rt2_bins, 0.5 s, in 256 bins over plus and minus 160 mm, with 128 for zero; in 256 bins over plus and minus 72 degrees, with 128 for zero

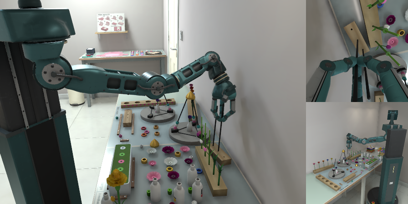R 457 487 191, 0 0 -100, -99 16 0, 0, tips 0 -8 152, 6 3 152, -9 5 152. Base. Camera 723 -407 620, -53 77 -36, 83 56 -3

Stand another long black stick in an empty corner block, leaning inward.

0 121 121 186 136 132 151 255 128 128 128 128 128 128 128 128 128 128 128 128
